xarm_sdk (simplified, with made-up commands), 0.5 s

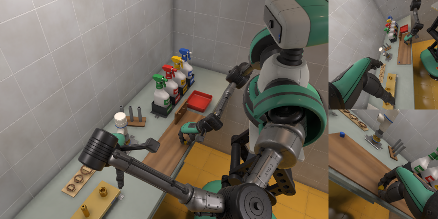R 329 -43 853, 9 -2 -100, 96 -25 9, 9, tips 14 33 124, 25 57 126, 6 57 125, -9 40 61, -21 40 55. L 438 422 1259, 0 1 -100, -35 94 0, 96, tips 15 12 123, 21 -106 124, 4 -106 125, -13 -107 122, -28 -104 102. Base. Camera 220 784 1823, 19 -72 -67, -97 -24 -2
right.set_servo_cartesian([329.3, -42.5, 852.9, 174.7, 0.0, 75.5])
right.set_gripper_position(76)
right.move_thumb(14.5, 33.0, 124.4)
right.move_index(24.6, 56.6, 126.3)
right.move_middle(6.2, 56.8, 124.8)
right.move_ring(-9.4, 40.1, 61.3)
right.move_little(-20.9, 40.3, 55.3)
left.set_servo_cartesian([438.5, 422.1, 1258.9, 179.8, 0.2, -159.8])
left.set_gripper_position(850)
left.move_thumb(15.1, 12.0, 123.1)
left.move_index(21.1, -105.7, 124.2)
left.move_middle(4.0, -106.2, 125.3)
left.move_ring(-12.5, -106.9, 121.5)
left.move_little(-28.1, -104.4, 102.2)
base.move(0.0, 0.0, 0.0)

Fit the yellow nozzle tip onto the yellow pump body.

right.set_servo_cartesian([352.7, -110.9, 919.8, 157.1, 1.4, 78.0])
right.set_gripper_position(0)
right.move_thumb(15.5, 38.9, 122.7)
right.move_index(23.5, 52.3, 124.5)
right.move_middle(6.2, 55.1, 123.9)
right.move_ring(-10.4, 41.1, 59.7)
right.move_little(-20.8, 40.3, 54.3)
left.set_servo_cartesian([438.2, 421.9, 1259.1, 179.8, 0.2, -159.8])
base.move(0.1, 0.0, 0.0)
